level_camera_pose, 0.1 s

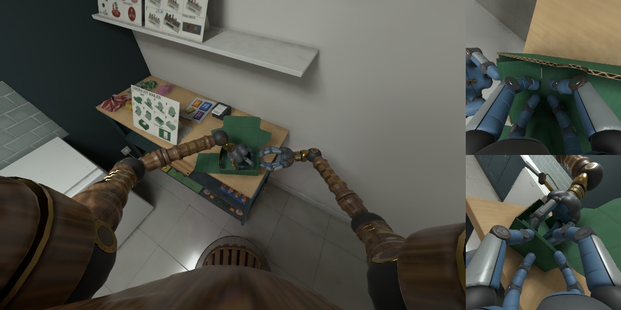R 178 778 513, -98 21 4, 4 -1 100, 60, tips 0 -40 179, 40 0 179, 7 40 178, -40 0 179. L 101 828 516, 59 81 -3, -60 41 -68, 31, tips 0 26 179, 24 0 179, 0 -25 179, -25 0 179. Base. Head 5 55. Camera 859, 0 82 57, 100 0 0
R544695378402521504504499600060t500500500i500500500m500500500r500500500 L525707379559581497440541432031t500500500i500500500m500500500r500500500 B500500500 E500500

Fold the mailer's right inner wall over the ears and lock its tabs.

R544697378403523505505501600083t500482502i495500500m497511502r507500501 L525707379559581497440541432033t500501500i501500501m501500500r501500499
